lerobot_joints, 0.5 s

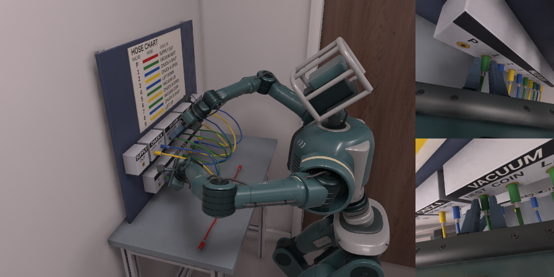R joints 116 21 -103 87 -101 53 -94, 608 8 1050, 68 32 -66, 0 -90 -43, 17. L joints 104 41 -113 101 -126 30 -78, 607 93 910, 69 -44 -58, 0 -80 60, 15. Torso joints 283. Base. Camera 69 1068 1618, 32 -84 -44, -94 -33 -5
{"right_j1.pos": 116.5, "right_j2.pos": 20.6, "right_j3.pos": -102.6, "right_j4.pos": 87.4, "right_j5.pos": -101.1, "right_j6.pos": 53.1, "right_j7.pos": -93.6, "right_grip.pos": 15, "left_j1.pos": 103.6, "left_j2.pos": 40.8, "left_j3.pos": -113.0, "left_j4.pos": 101.4, "left_j5.pos": -126.0, "left_j6.pos": 29.9, "left_j7.pos": -77.6, "left_grip.pos": 14, "t1.pos": 282.8, "forward.pos": 0.0, "left.pos": 0.0, "turn_left.pos": 0.0}

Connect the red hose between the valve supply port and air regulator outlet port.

{"right_j1.pos": 117.2, "right_j2.pos": 21.3, "right_j3.pos": -102.0, "right_j4.pos": 87.6, "right_j5.pos": -100.0, "right_j6.pos": 53.8, "right_j7.pos": -94.6, "right_grip.pos": 21, "left_j1.pos": 105.2, "left_j2.pos": 41.8, "left_j3.pos": -113.6, "left_j4.pos": 101.8, "left_j5.pos": -123.0, "left_j6.pos": 29.4, "left_j7.pos": -79.7, "left_grip.pos": 20, "t1.pos": 282.9, "forward.pos": 0.1, "left.pos": 0.0, "turn_left.pos": 0.0}
